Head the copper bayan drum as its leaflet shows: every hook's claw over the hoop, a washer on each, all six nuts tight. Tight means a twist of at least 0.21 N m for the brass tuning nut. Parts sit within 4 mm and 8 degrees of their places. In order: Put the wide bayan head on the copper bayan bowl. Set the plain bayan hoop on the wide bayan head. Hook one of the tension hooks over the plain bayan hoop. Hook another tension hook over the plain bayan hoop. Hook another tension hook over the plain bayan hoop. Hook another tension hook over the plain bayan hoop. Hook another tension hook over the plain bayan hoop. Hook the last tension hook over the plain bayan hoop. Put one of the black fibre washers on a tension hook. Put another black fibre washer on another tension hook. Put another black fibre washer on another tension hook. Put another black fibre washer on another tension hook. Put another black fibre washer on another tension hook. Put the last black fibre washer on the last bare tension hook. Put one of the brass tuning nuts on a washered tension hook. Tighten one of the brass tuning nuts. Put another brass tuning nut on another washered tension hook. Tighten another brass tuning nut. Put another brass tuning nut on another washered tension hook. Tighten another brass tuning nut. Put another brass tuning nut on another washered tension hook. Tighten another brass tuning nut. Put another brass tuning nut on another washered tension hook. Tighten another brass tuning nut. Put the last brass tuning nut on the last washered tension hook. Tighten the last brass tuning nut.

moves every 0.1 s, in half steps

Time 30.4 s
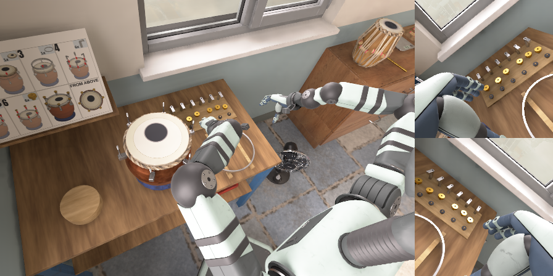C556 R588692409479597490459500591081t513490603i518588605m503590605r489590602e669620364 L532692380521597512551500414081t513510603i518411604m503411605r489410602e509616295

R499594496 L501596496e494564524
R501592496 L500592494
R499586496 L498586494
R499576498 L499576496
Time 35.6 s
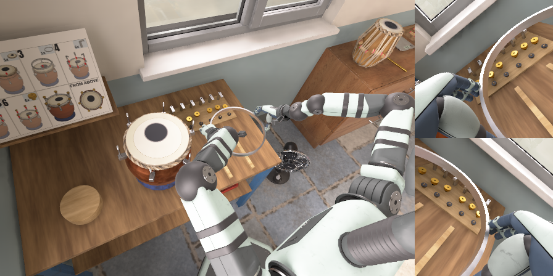C556 R585704409478597491459500591081t512490602i518589604m503590605r489590602e663625369 L533702383520597512551500414081t510511603i518412604m503411605r489410602e511625300

R491396490t508503501 L510396499t508494502e506450482
R484398488t508503501 L501398498t509494502
R473402484 L490402494i504499499
R453410479t508504501 L472410487t510493502
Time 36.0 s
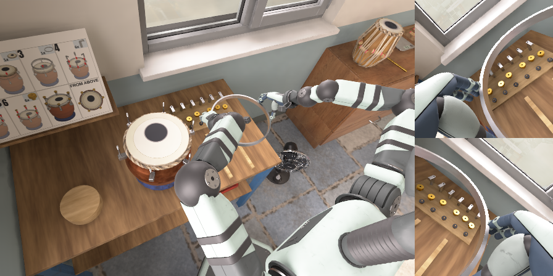C556 R582684408478597491459500591081t512490602i518588604m503590605r489590602e664616365 L531682382521597512551500414081t511511603i518411604m503411605r489410602e510614294

R435424471i504499500 L454424481
R419444465t509503501e428454502 L436444475t510492502
R407462462i504499500e417462505 L425464472
R401480460e406468506 L420480471t511494502i503499500
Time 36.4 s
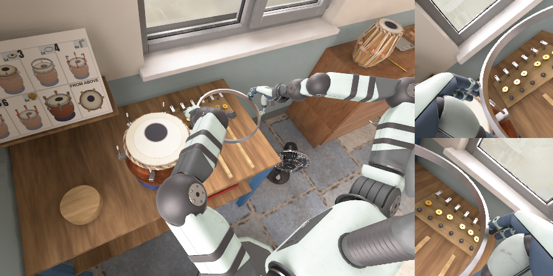C556 R566674402478597491459500591081t513490602i518588604m503590605r489590602e651606364 L514672376521597512551499414081t511510603i519411604m503411605r489410602e503608284

R401490460e402476503 L420490469t511495501
R401496460i504500500e401484499 L420494469
R400496458e400488495 L420494469t511497500i502500500
R400494458e400492491 L418494470t511498500
